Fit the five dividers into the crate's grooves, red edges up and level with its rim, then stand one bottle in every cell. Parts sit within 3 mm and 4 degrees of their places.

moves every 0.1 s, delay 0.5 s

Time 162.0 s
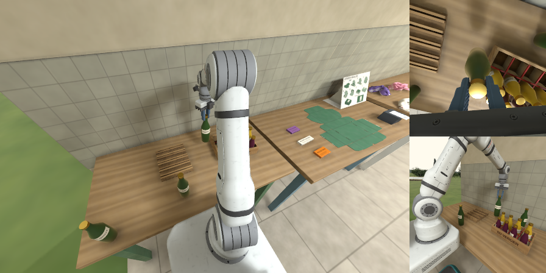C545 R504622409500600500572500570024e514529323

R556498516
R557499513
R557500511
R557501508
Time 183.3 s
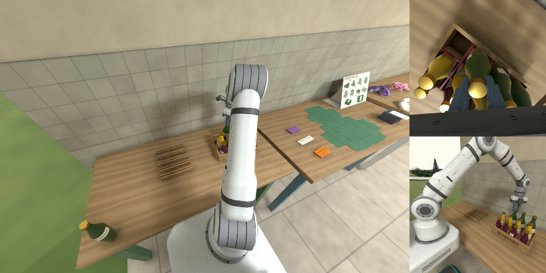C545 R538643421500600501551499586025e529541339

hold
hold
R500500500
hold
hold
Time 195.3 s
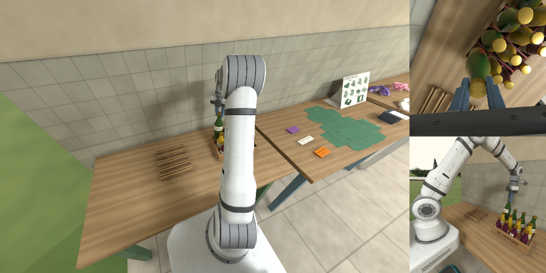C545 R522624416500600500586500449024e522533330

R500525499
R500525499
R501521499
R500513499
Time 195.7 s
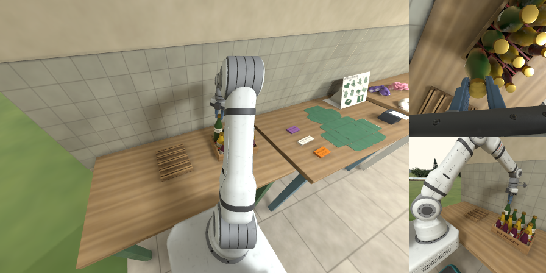C545 R522629416500600500586500449024e522533331

R500505499
hold
hold
R500500500500500500522
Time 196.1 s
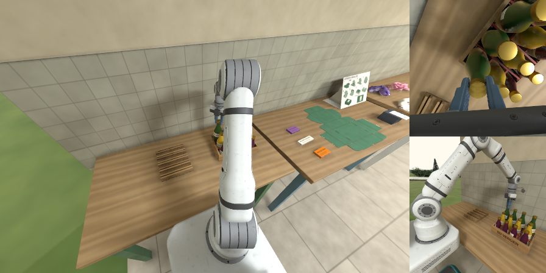C545 R522640416501600500586500449024e522536334

hold
hold
hold
hold
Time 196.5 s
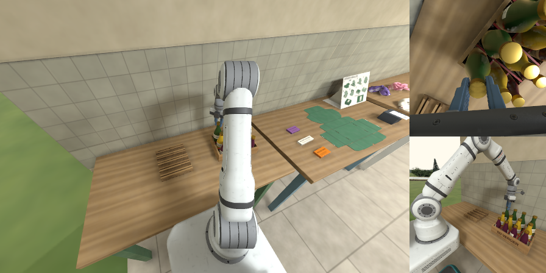C545 R522643416501600500586500449024e522538336

hold
hold
hold
hold
hold
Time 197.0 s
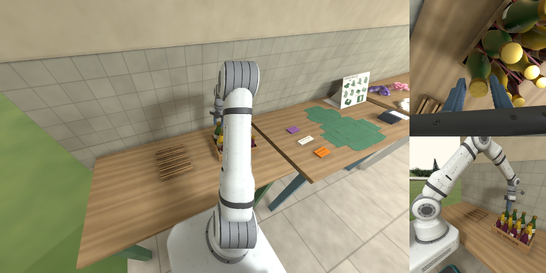C545 R522643416501600500586500449042e522538336

R501500500
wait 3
R500491500
R500480499500500500540
R500467492500500500540
R500461482500500501540
R500460470500500501540
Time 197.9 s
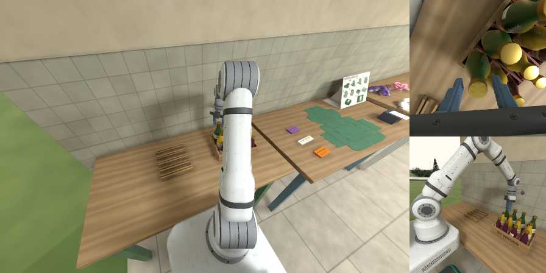C545 R522643416501600500586500449046e522538336

R500464460500500500540
R499469457500500500540
R499475460499500500533
R500485470
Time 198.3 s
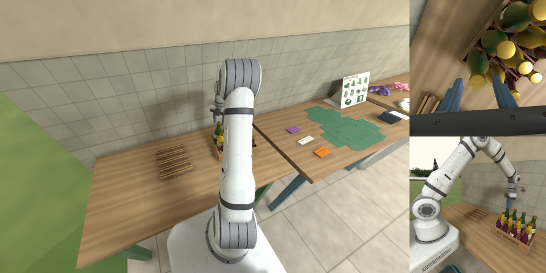C545 R522636415501600500586500449050e522535332

R500495481
R500500491
hold
hold
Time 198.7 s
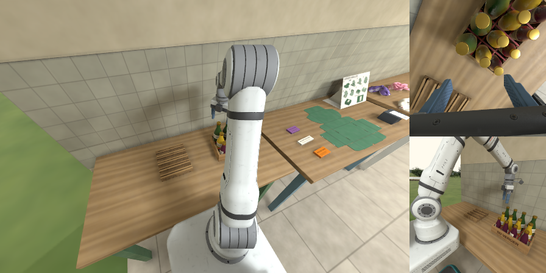C545 R522621401500600501586500449086e522524316

hold
hold
hold
hold
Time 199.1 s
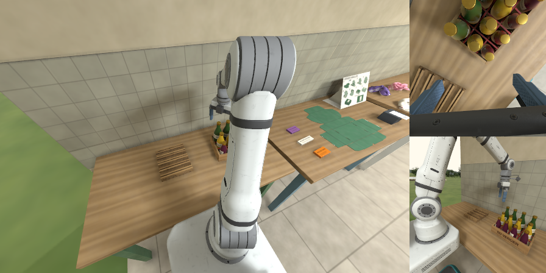C545 R522617392500600500586500449110e522521307

hold
hold
hold
hold
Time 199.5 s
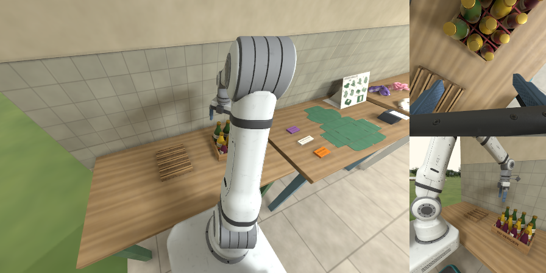C545 R522617392500600500586500449110e522521307

hold
hold
hold
hold
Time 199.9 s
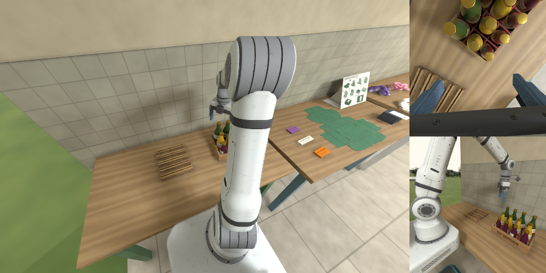C545 R522617392500600500586500449110e522521307

done
